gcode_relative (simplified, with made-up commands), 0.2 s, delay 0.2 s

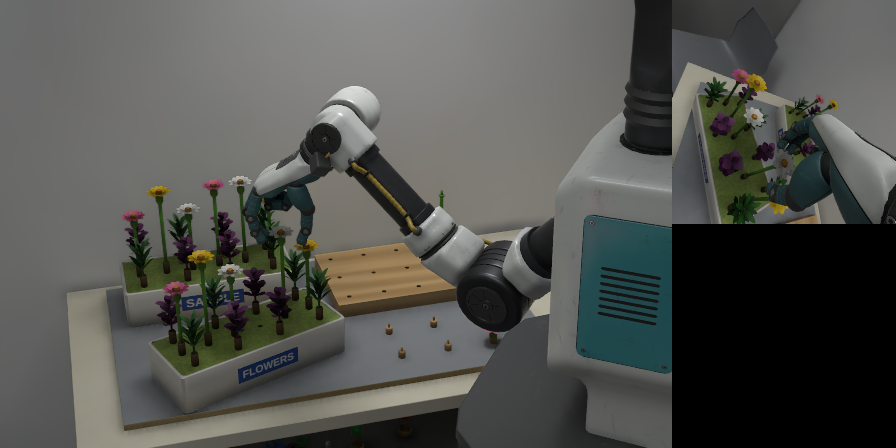R 566 -271 217, 2 -5 -100, 98 21 1, 44, tips 14 17 124, 24 77 125, 7 76 125, -10 41 66, -21 39 60. Base. Camera -162 1010 989, 40 -80 -46, -90 -44 -2

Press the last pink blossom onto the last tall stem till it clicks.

G91 G1 X-7.9 Y-7.4 Z14.4 A-0.5 B0.2 C-3.8 S45.7
